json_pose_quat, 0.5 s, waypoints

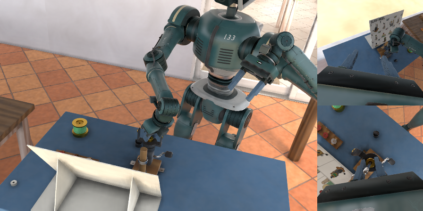R 516 7 162, -10 -40 -91, -98 21 1, 26. L 398 267 435, 69 -18 -70, -25 -97 -1, 68. Base. Camera 1300 605 970, -67 -49 -56, -63 77 9
{"right": {"position": [0.516, 0.007, 0.162], "rotation": [0.167, 0.616, -0.760, 0.126], "gripper": 0.026}, "left": {"position": [0.398, 0.267, 0.435], "rotation": [0.047, 0.914, -0.118, 0.385], "gripper": 0.068}, "base": [0.000, 0.000, 0.000]}

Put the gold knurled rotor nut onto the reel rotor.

{"right": {"rotation": [0.166, 0.619, -0.757, 0.127], "gripper": 0.041}}
